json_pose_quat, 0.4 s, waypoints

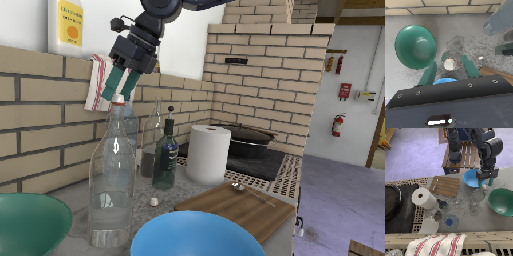R 803 228 370, 36 18 -92, 43 -90 -1, 60. Camera 340 534 412, 60 -78 -18, -77 -62 12
{"arm": {"position": [0.803, 0.228, 0.370], "rotation": [0.049, -0.955, -0.216, -0.198], "gripper": 0.060}}

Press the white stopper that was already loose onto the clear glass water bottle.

{"arm": {"position": [0.798, 0.226, 0.385], "rotation": [0.052, -0.955, -0.216, -0.195]}}
